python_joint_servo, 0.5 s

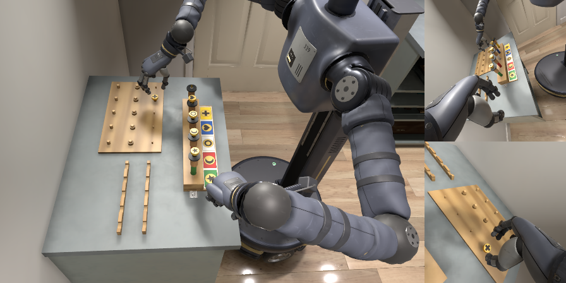R joints 84 53 -98 117 47 -61 65, 530 -172 66, 0 0 -100, 98 21 0, 39, tips 15 20 124, 23 74 125, 6 74 125, -10 40 66, -22 39 60. L joints 25 71 -1 102 110 -99 -54, 414 390 204, 0 0 -100, -21 98 0, 31, tips 15 -24 124, 24 -70 125, 6 -70 125, -10 -40 66, -21 -39 60. Torso joints 673. Base. Camera 571 695 829, -19 -61 -77, -98 21 8
right.servo_j([1.459, 0.917, -1.713, 2.035, 0.815, -1.058, 1.135])
right.gripper.move(0.039)
right.move_thumb(0.015, 0.020, 0.124)
right.move_index(0.023, 0.074, 0.125)
right.move_middle(0.006, 0.074, 0.125)
right.move_ring(-0.010, 0.040, 0.066)
right.move_little(-0.022, 0.039, 0.060)
left.servo_j([0.443, 1.245, -0.013, 1.779, 1.927, -1.719, -0.944])
left.gripper.move(0.031)
left.move_thumb(0.015, -0.024, 0.124)
left.move_index(0.024, -0.070, 0.125)
left.move_middle(0.006, -0.070, 0.125)
left.move_ring(-0.010, -0.040, 0.066)
left.move_little(-0.021, -0.039, 0.060)
torso.move(0.673)
base.move(0.000, 0.000, 0.000)

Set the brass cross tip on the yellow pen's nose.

right.servo_j([1.399, 0.914, -1.726, 1.990, 0.756, -1.003, 1.137])
right.move_thumb(0.015, 0.019, 0.124)
right.move_ring(-0.010, 0.040, 0.065)
right.move_little(-0.021, 0.039, 0.059)
left.servo_j([0.442, 1.245, -0.013, 1.779, 1.926, -1.719, -0.945])
left.gripper.move(0.030)
left.move_thumb(0.016, -0.024, 0.124)
left.move_index(0.024, -0.069, 0.125)
left.move_ring(-0.010, -0.040, 0.065)
left.move_little(-0.021, -0.039, 0.059)
